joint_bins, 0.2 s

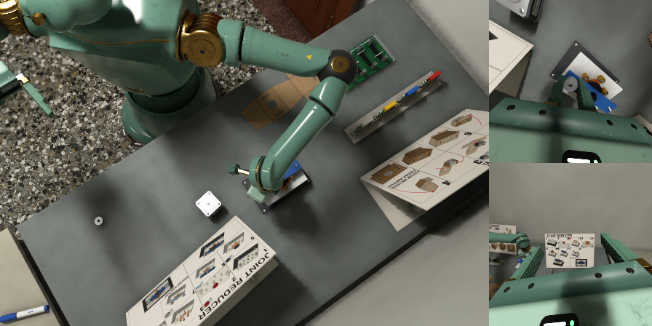R joints 112 44 -49 135 -131 70 20, 440 -32 519, 60 78 -14, 79 -57 22, 110. L joints 47 92 -43 121 -122 96 -108, 392 437 102, 0 0 -100, -94 34 0, 24. Torso joints 202. Base. Camera 588 420 1241, -22 -4 -98, -18 98 0

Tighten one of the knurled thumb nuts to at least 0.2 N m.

128 128 128 128 128 128 128 255 124 127 132 129 126 130 47 29 128 128 128 128
